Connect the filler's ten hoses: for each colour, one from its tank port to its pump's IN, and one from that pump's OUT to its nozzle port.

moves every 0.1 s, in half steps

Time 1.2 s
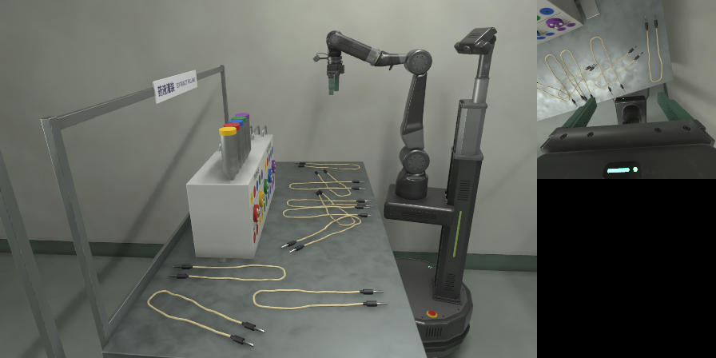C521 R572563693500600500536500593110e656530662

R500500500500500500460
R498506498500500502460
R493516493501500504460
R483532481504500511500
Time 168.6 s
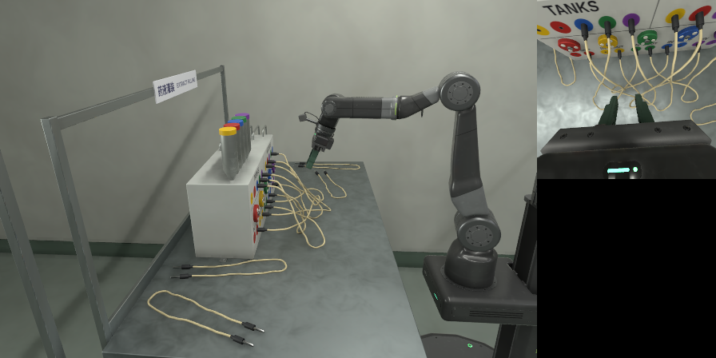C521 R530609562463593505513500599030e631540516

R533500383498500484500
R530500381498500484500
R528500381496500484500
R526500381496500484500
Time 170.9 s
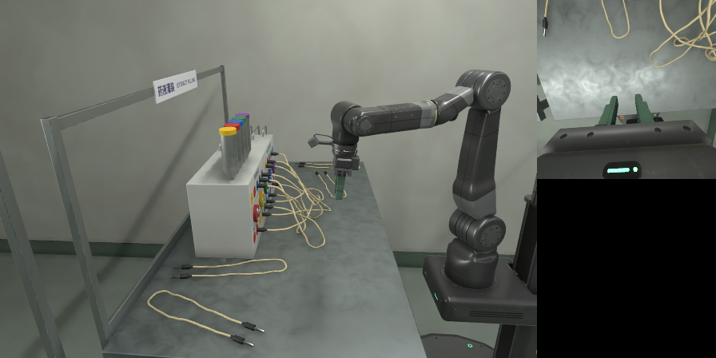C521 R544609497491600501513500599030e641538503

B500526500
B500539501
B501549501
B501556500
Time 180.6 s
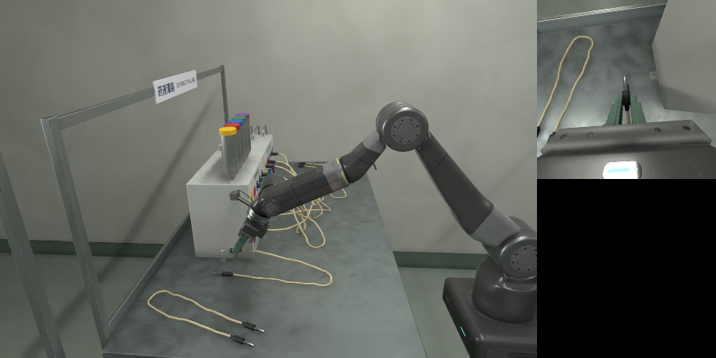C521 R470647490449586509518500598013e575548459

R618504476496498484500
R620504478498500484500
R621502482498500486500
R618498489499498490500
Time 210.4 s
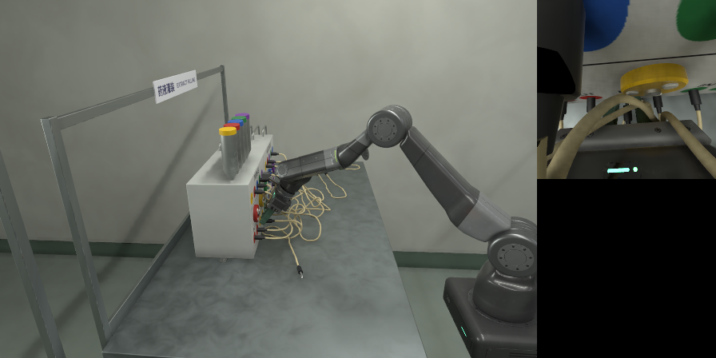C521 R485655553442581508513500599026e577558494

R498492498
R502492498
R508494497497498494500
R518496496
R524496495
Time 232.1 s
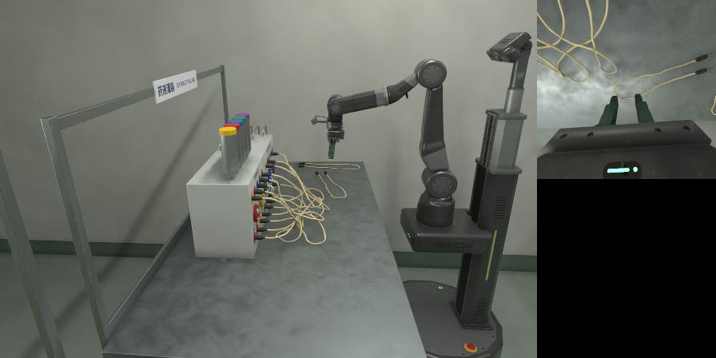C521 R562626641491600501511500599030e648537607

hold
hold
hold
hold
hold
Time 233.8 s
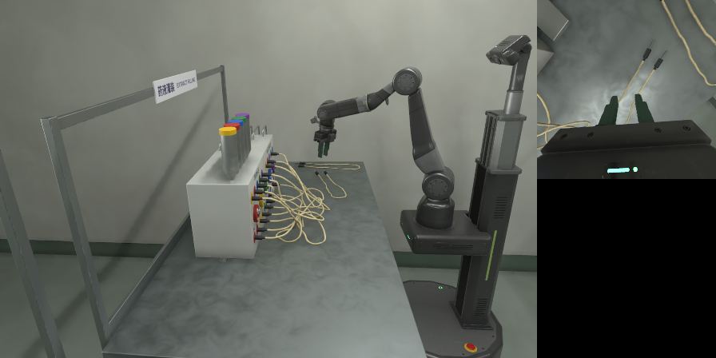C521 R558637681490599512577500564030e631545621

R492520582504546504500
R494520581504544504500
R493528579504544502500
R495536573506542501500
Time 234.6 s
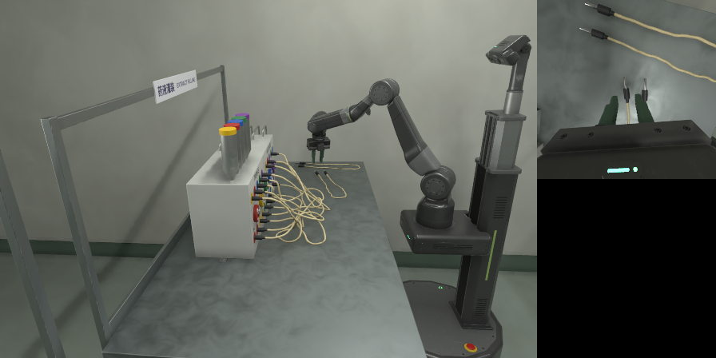C521 R555654709497598520599500517030e615556638

R502514498
hold
hold
hold
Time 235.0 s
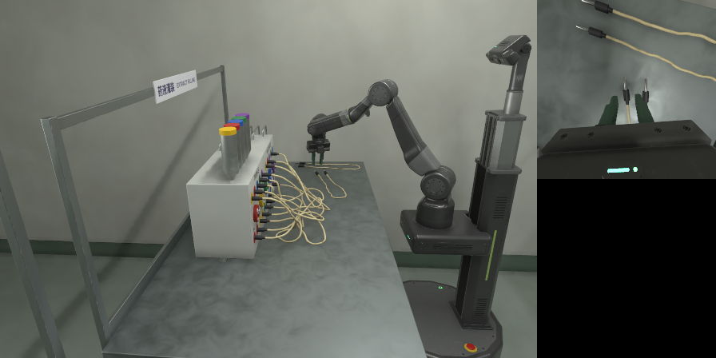C521 R555656709497598520599500517030e615557638

R502504498510498503500
R502514498523498505500
R502520496537500506500
R502526496545500507500
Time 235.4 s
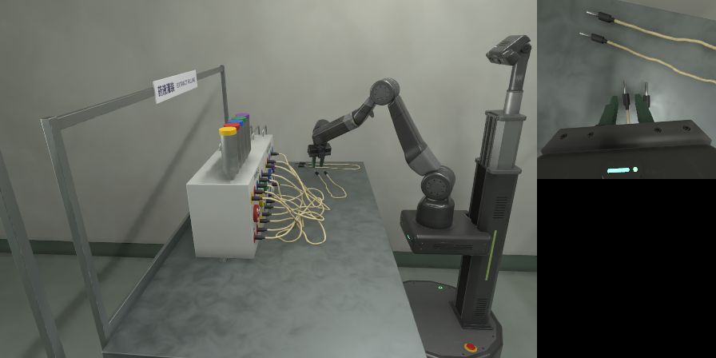C521 R555659709494593536599500517030e615555635

R499532494541498507500
R499536494529498507500
R499534494517498504500
R502528498
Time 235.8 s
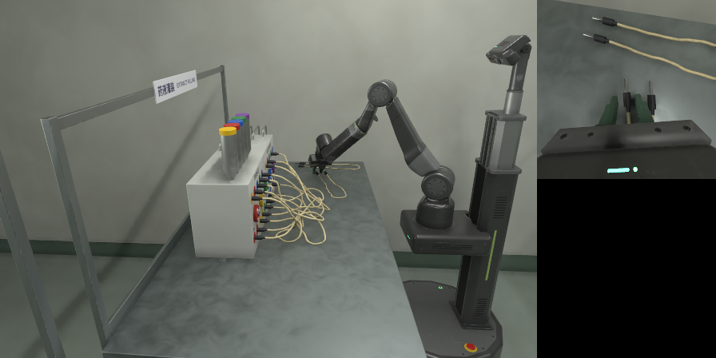C521 R554667708490582556598499518030e612557634

R502514500
hold
hold
R502498498500500502470
hold
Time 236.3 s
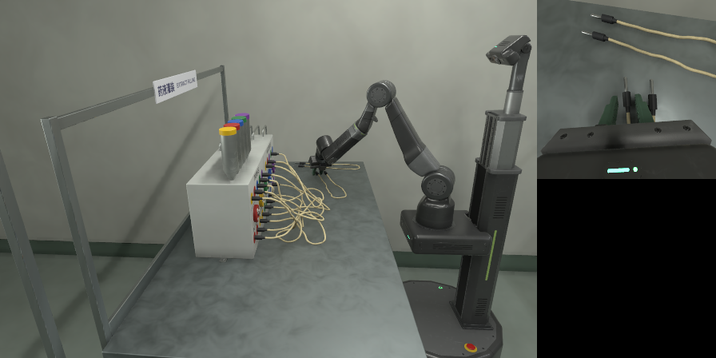C521 R555669708489582557598500518030e612557634

hold
hold
hold
hold
R502492500
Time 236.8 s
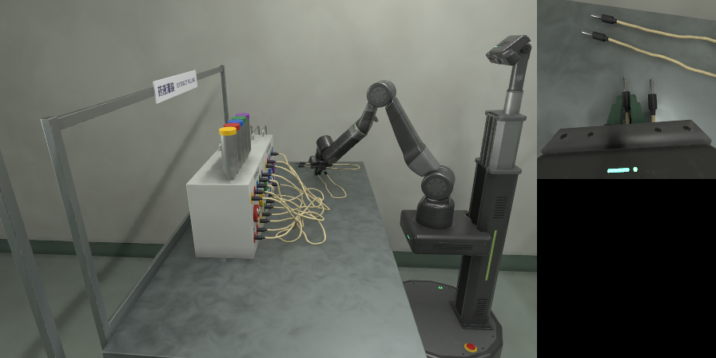C521 R555669708489582557598500518012e612557634

R502478500
R502454498
R501426492500498500500
R499414474500490498500
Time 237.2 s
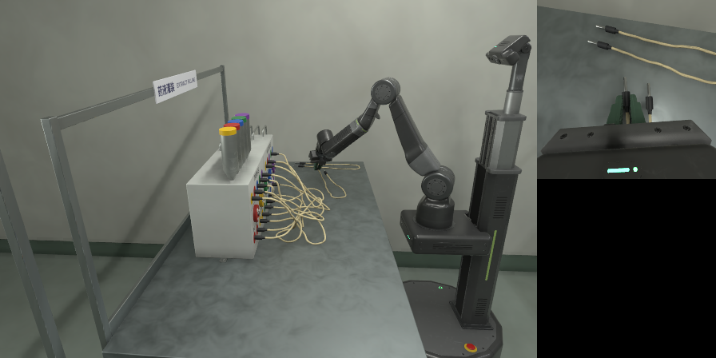C521 R555662708489582556598500518012e617553631

R496416446500478498500
R493436420500468500500
R493464404500462500500
R492486396500458500500
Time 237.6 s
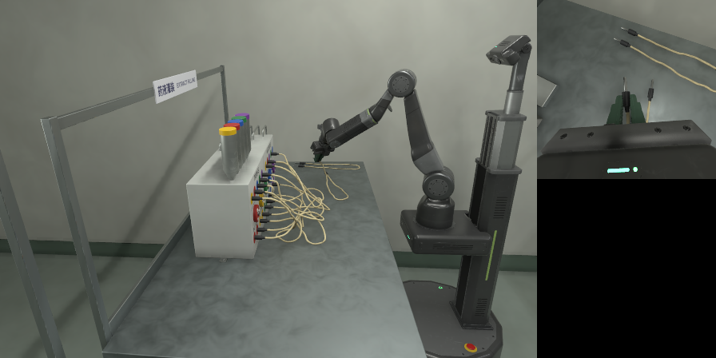C521 R553646694479582554593500537012e629545620

R490494395500456500500
R490496395498456500500
R489496395498458500500
R489496395498458500500
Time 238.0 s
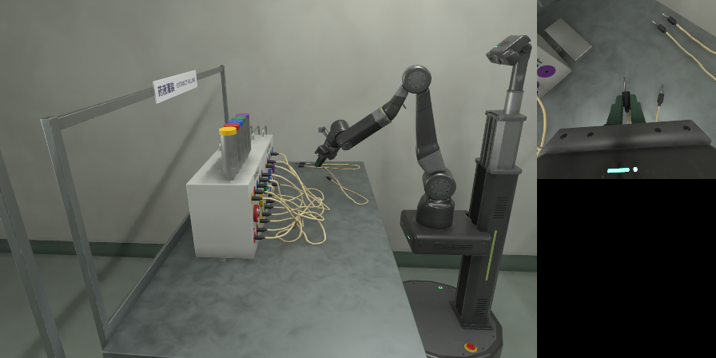C521 R551645671463582544576500565012e638541611

R490496396500456500500
R490496396500456500500
R489496395498456500500
R484494395498458500500
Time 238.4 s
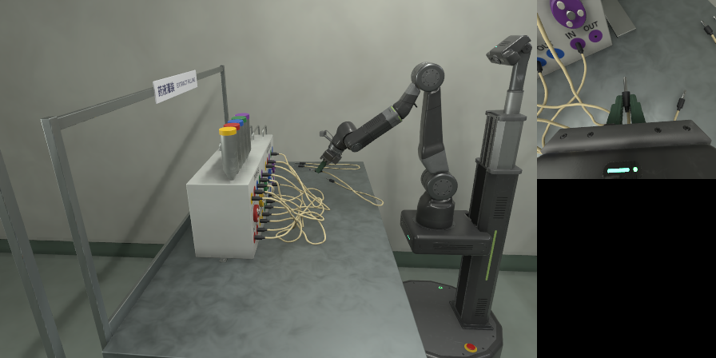C521 R548644645449582527547500588012e646539606

R476492398498458500500
R453498411500462498500
R423506431500468498500
R400522453498476500500
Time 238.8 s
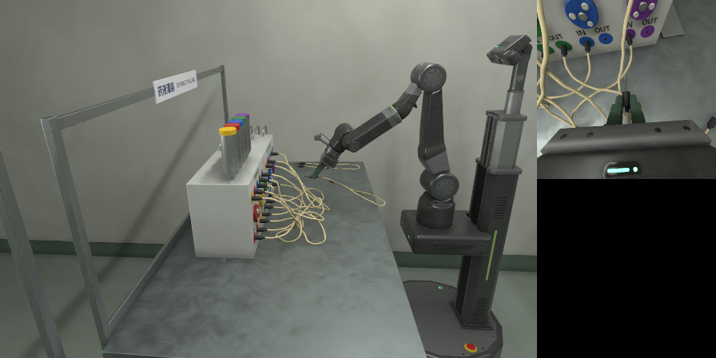C521 R540643627444582514523499597012e642540603

R392544477498486500500
R399554494500494500500
R412552504
R432538508500498502500
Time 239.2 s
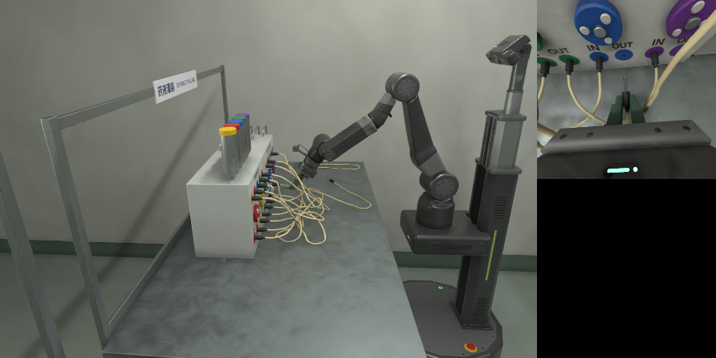C521 R517653623444582508514500599012e619548603

R457524507
R478510505
R492502503
hold
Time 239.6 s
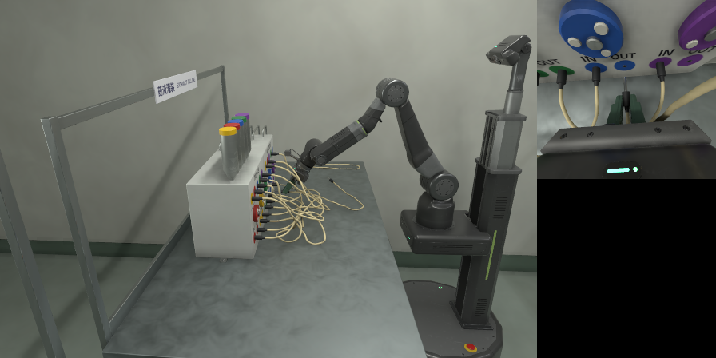C521 R509657624443582508513500599012e612552603

hold
hold
hold
R502500502
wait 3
R496494502
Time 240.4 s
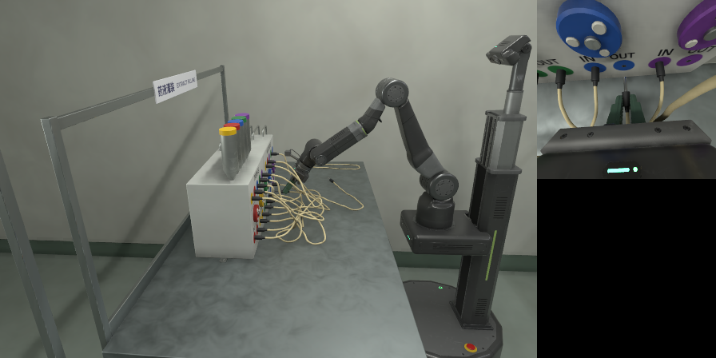C521 R509658624443582508513500599012e612552603

R490490503500502500500
R484490504
R478492503
R480494502
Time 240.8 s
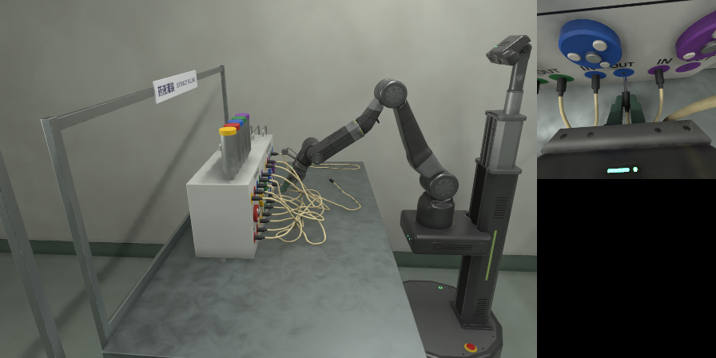C521 R506656625443582508514500599012e610553604

R480496502
R478498505
R470498506500500502500
R468498506501500506500
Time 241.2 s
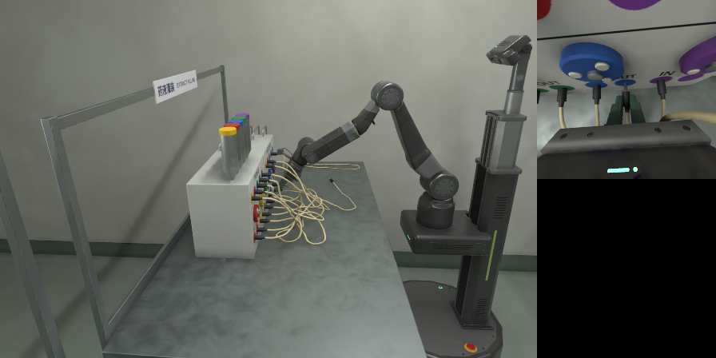C521 R500656625443582508513500599012e607555604

R462498506501500508500
R457498509501500506500
R447498510500500504500
R459498509501500508500
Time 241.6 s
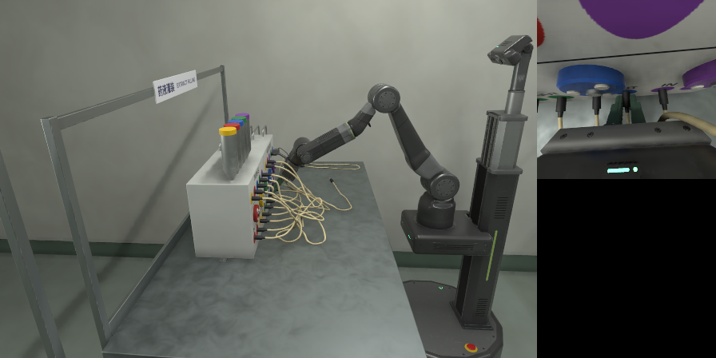C521 R496656626444583507513500599013e604557604

R465498508504500516500
R465498508504500514500
R468498506501500506500
R486498504500500502500
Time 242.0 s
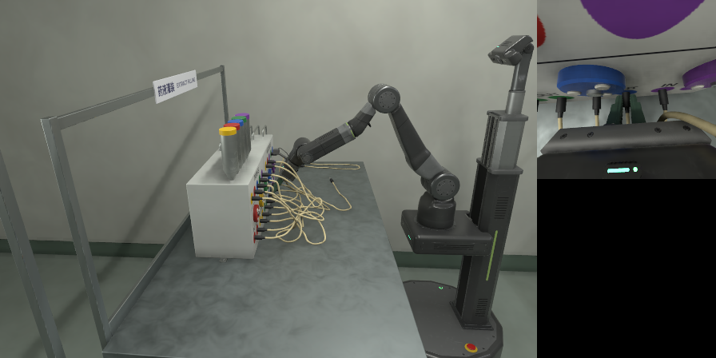C521 R496656626443582508514500599013e604557604

R504498502500500500500
R508498503
R508498503
hold
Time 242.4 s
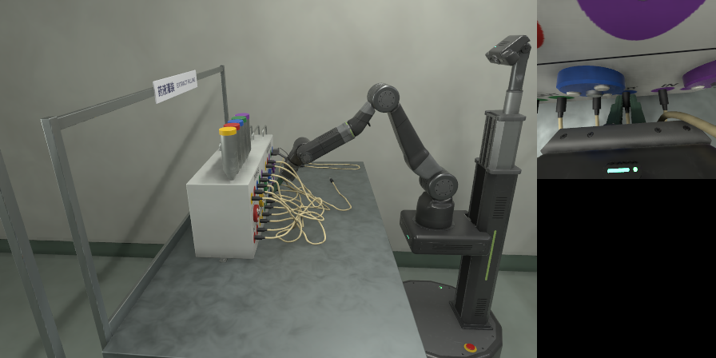C521 R496656626443582507513500599013e605556604

hold
R506498501500500500517
hold
hold
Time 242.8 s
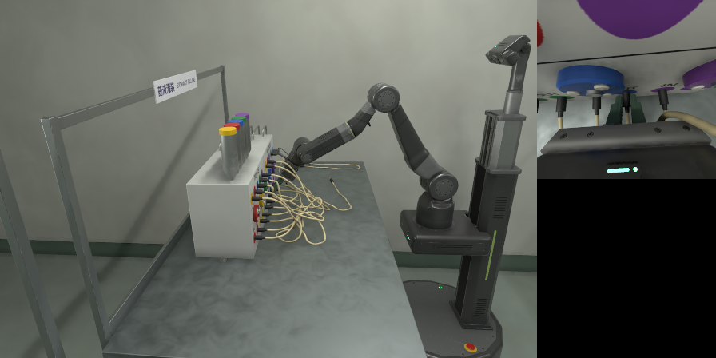C521 R497656626443582507513500599023e605556604

hold
hold
hold
R508494499
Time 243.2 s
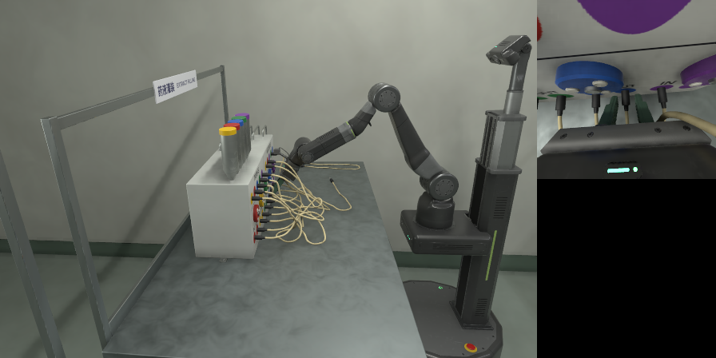C521 R497656626443582508514500599030e605556604

R518486498
R534472496
R556458493
R574446497500504498500
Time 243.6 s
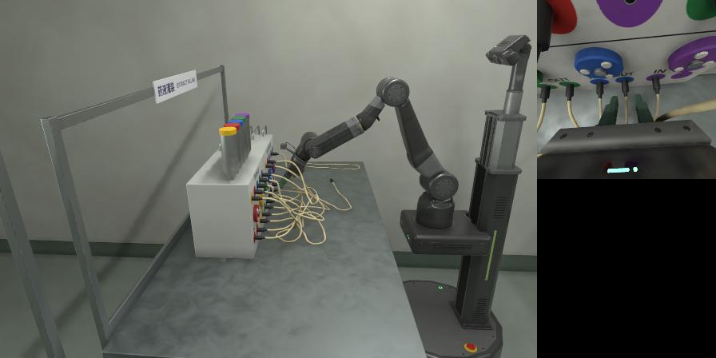C521 R504650625443582508513500599030e613551604

R590444508500512496500
R595452521499522494500
R591466536499530490500
R583482551497538488500
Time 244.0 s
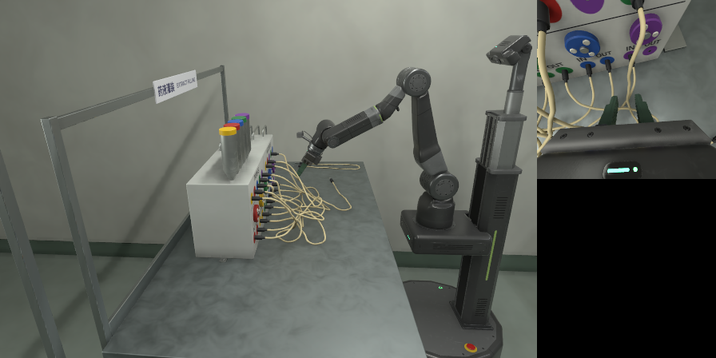C521 R524640629449584515528500596030e631543604

R572496560495544489500
R566504565495546489500
R564506567495546489500
R564506567493546489500
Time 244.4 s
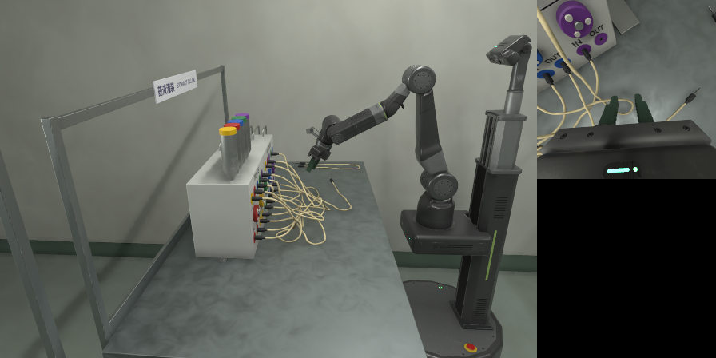C521 R541640645465590527563500578030e637541606

R562506567491546489500
R560506567491546489500
R558506568489548491500
R558506568489548493500
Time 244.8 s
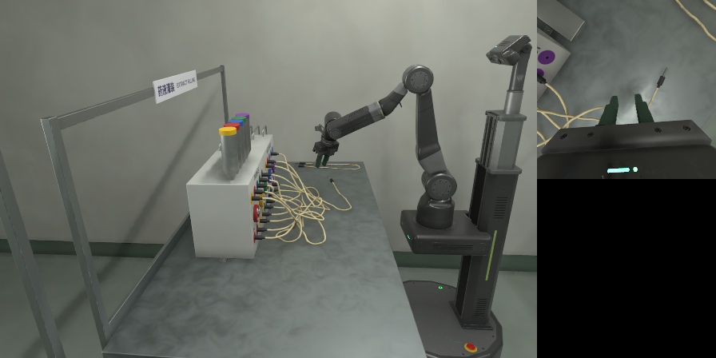C521 R554642660482594529586501551030e637541610

R556506568489548493500
R556510568487546493500
R554516568487546495500
R547532557490540497500
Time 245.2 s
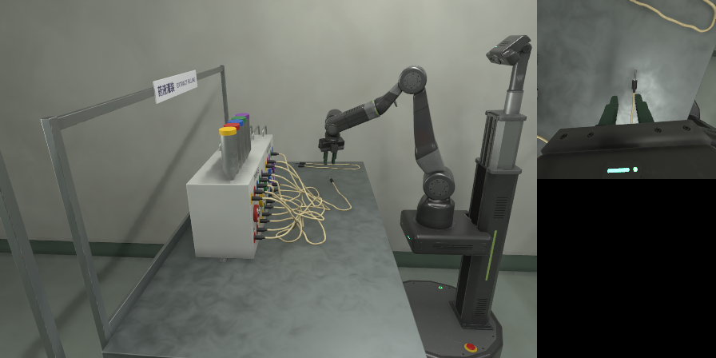C521 R566645675495597523599501517030e635542616

R533552540494530499500
R521554524496518498500
R509540507
R502524500
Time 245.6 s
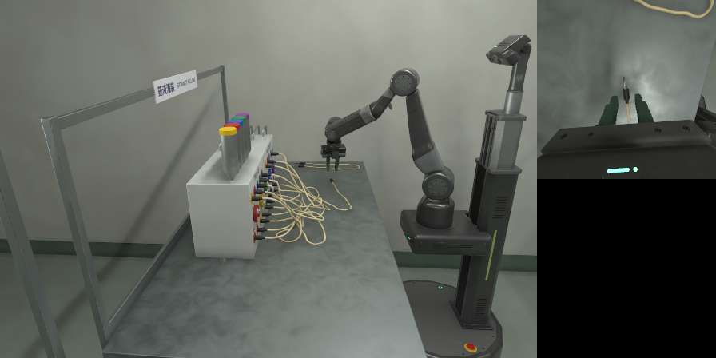C521 R570656680499598520600500506030e630545621

hold
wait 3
R502498498
hold
hold
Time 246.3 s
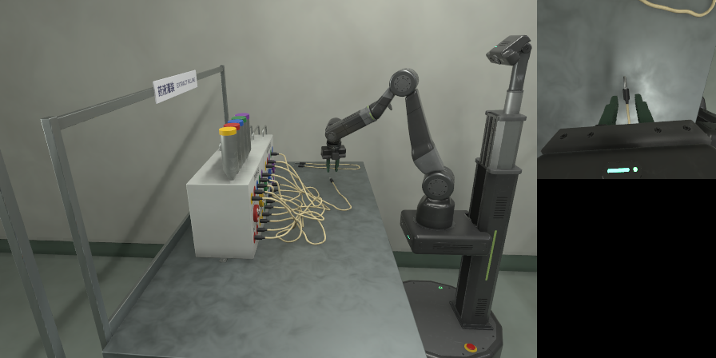C521 R570656680499598521600500506030e629545621

R500504498512500501500
R500512498524500501500
R502520498534498502500
R502526498541498503500
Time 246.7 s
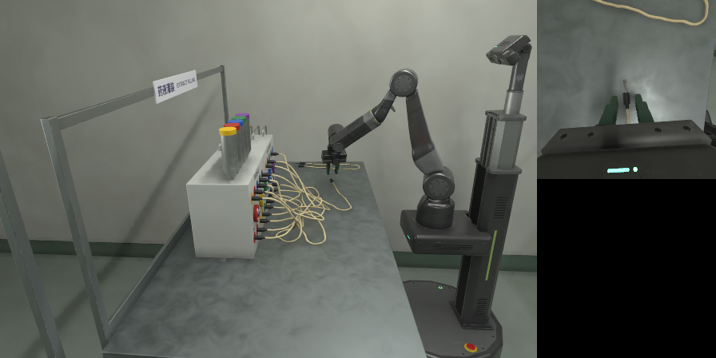C521 R570659680498593536600499507030e628545619

R500534496539498503500
R498538496533498504500
R500536498521498504500
R500528498
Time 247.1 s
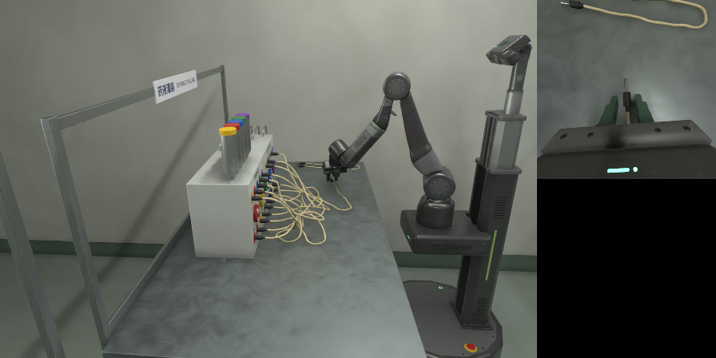C521 R569668679496582557600500508030e622548619

R502514500
R502502500
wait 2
R502500500500500500470
hold
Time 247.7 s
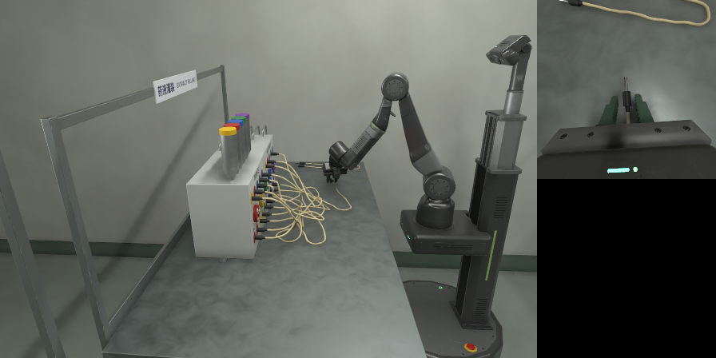C521 R569669679495582557600500508030e620549620

hold
hold
hold
hold
R502496498
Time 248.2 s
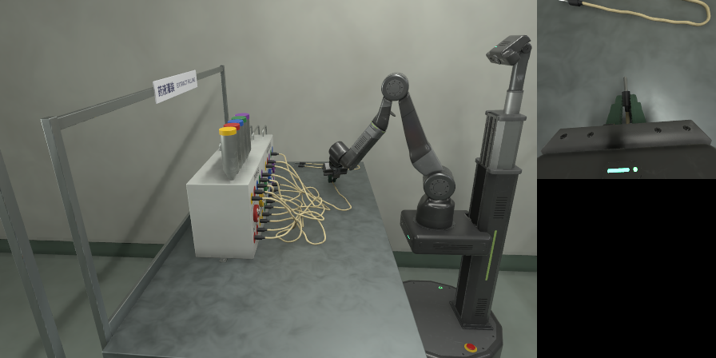C521 R569669679495582557600500508013e620549620

R502486498
R500470500
R500446498
R498422496500496500500
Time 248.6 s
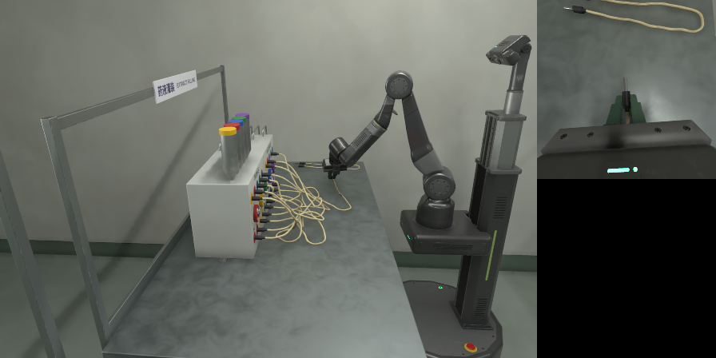C521 R569664679495582557600500508013e625546617

R487408489500486500500
R476408481500474500500
R462424472500462500500
R452442467500452500500
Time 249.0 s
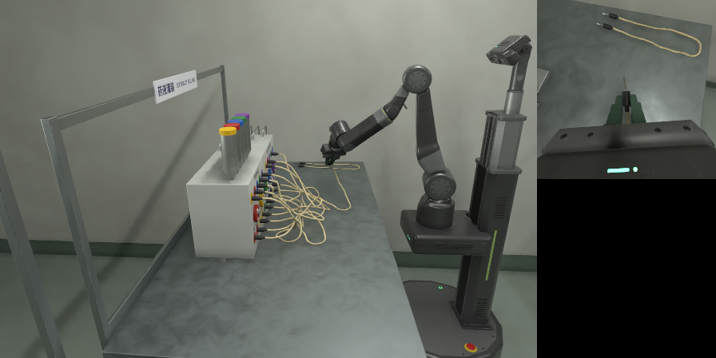C521 R565645676487582556597500523013e639541611

R447456464500448500500
R447460462500446500500
R447462462500444500500
R447462462500444500500
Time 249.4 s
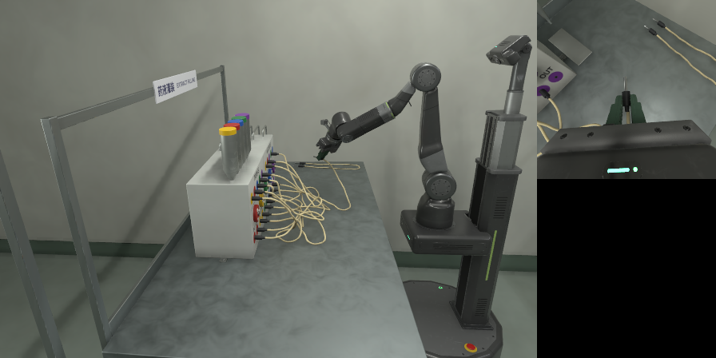C521 R552634667464582544577500563013e645540609

R447464462500444500500
R445464462500446500500
R445462464500446500500
R443464464500446500500
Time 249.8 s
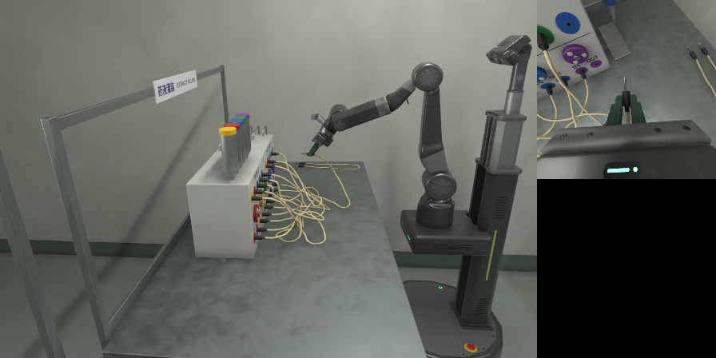C521 R539626659449582526545500589013e645539609

R432468470500450500500
R419476477500458500500
R414486488500472500500
R421496499500486500500
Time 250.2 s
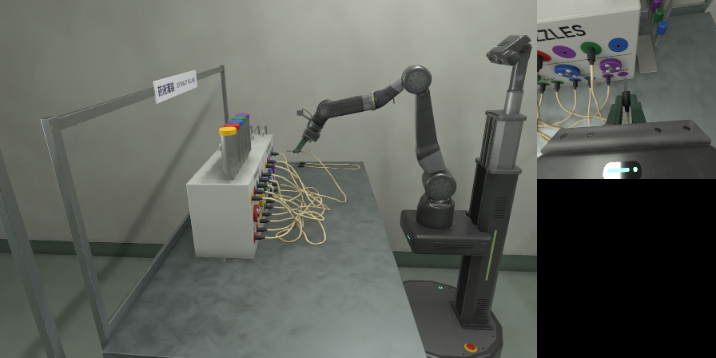C521 R522621654443582509516500599013e635542611

R442500503500494500500
R466500504
R488498501
hold
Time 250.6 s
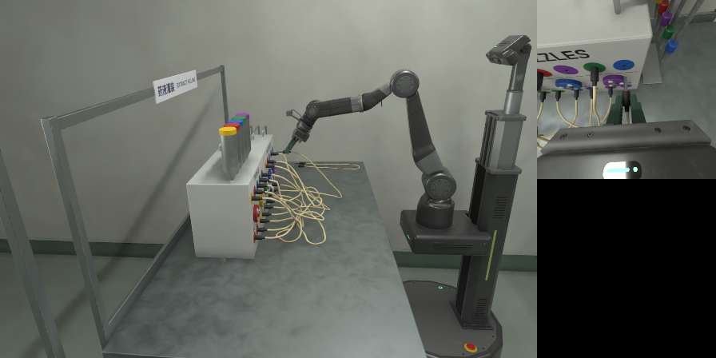C521 R513621655443582507513500599013e627545613

hold
R502498500
R500496500
R492492501
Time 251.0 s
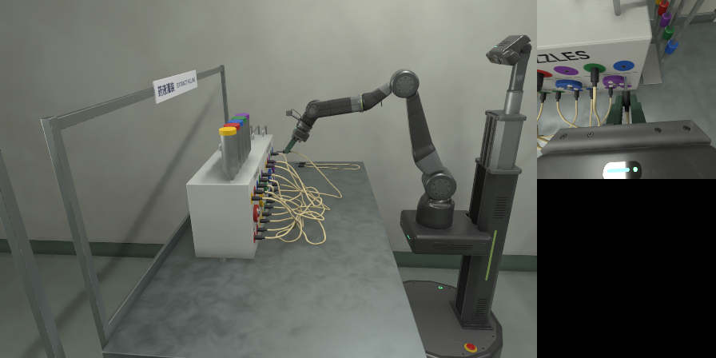C521 R512621655443582507513500599013e627545613

R484486502
R476488503
R474494503
R472498503500500502500
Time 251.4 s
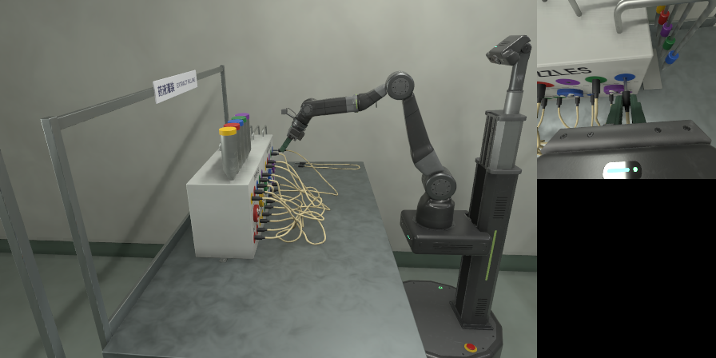C521 R507619655443582507513500599013e623547614

R470496504502500504500
R468496504501500506500
R463496506501502508500
R461496507
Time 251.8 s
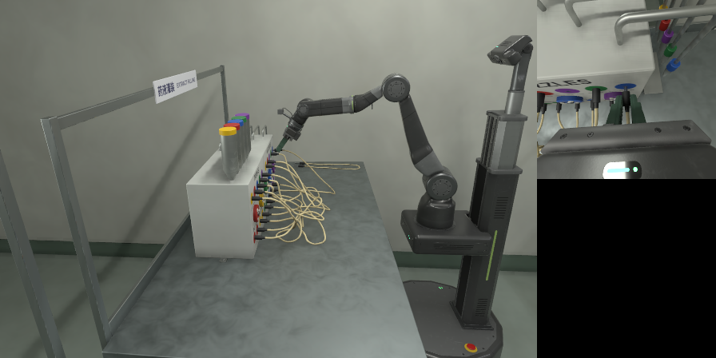C521 R503619656444582507513500599013e618549615

R451496508
R453498508503500512500
R464496506504500516500
R470496506501500512500
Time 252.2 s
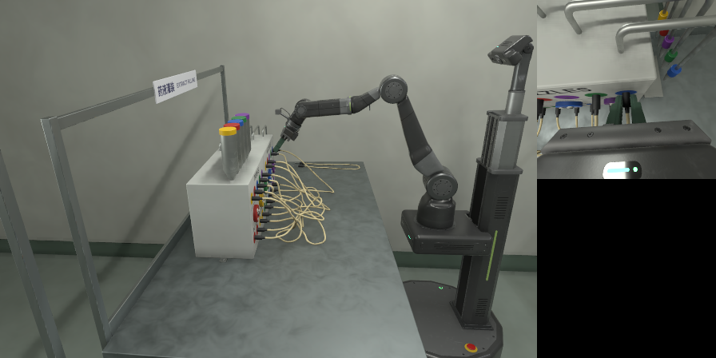C521 R500619656442581508513500599013e616551615

R474496505501500506500
R492498503500500502500
R510498499502500502500
R514498498
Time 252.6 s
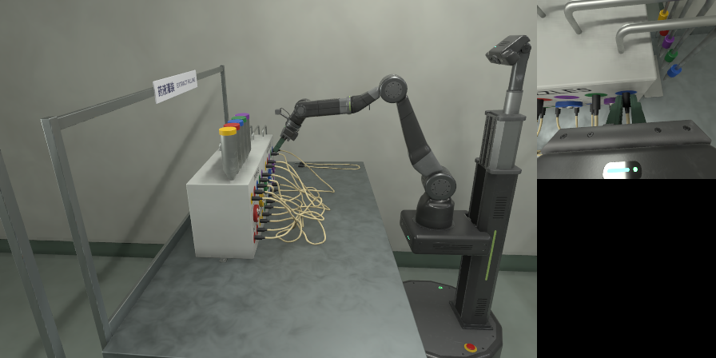C521 R500619656443582508513500599013e617550615

R512498499500500500500
hold
hold
hold
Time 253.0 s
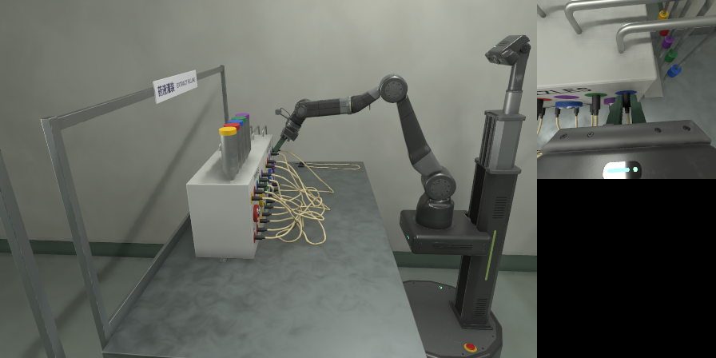C521 R500619656442581508513500599013e617550615

R512496499500500498517
hold
hold
hold
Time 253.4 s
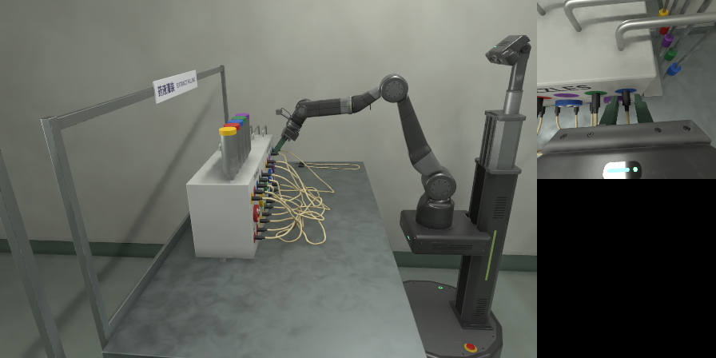C521 R502619656442581508513500599030e618549615

hold
hold
R502500500
R514492498
